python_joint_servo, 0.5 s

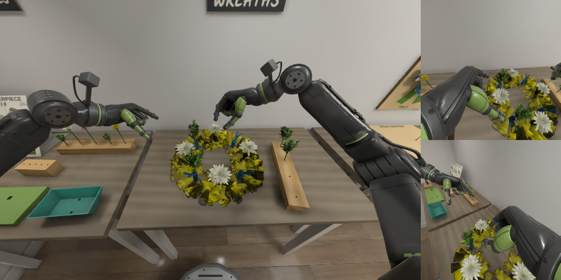R joints 78 38 -52 97 97 -69 29, 488 -35 289, -26 51 -82, 80 59 11, 20, tips 15 22 125, 15 71 125, 7 43 74, -10 40 66, -22 39 59. L joints 66 68 -46 116 85 -58 66, 492 197 268, 6 -70 -71, -100 -9 0, 72, tips 15 12 123, 15 -105 124, 6 -43 75, -10 -40 66, -21 -39 59. Torso joints 406. Base. Camera 107 2 543, 75 0 -66, 0 -100 0
right.servo_j([1.361, 0.655, -0.912, 1.693, 1.693, -1.200, 0.510])
right.gripper.move(0.020)
right.move_thumb(0.015, 0.022, 0.125)
right.move_index(0.015, 0.071, 0.125)
right.move_middle(0.007, 0.043, 0.074)
right.move_ring(-0.010, 0.040, 0.066)
right.move_little(-0.022, 0.039, 0.059)
left.servo_j([1.150, 1.189, -0.808, 2.023, 1.476, -1.007, 1.159])
left.gripper.move(0.072)
left.move_thumb(0.015, 0.012, 0.123)
left.move_index(0.015, -0.105, 0.124)
left.move_middle(0.006, -0.043, 0.075)
left.move_ring(-0.010, -0.040, 0.066)
left.move_little(-0.021, -0.039, 0.059)
torso.move(0.406)
base.move(0.000, 0.000, 0.000)

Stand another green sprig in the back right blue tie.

right.servo_j([1.295, 0.960, -0.819, 1.749, 1.754, -1.209, 0.524])
right.move_thumb(0.015, 0.022, 0.124)
right.move_index(0.015, 0.072, 0.125)
right.move_little(-0.021, 0.039, 0.059)
left.servo_j([1.147, 1.190, -0.809, 2.022, 1.475, -1.004, 1.157])
left.move_index(0.015, -0.106, 0.124)
left.move_middle(0.006, -0.043, 0.074)
left.move_little(-0.022, -0.039, 0.059)
torso.move(0.407)
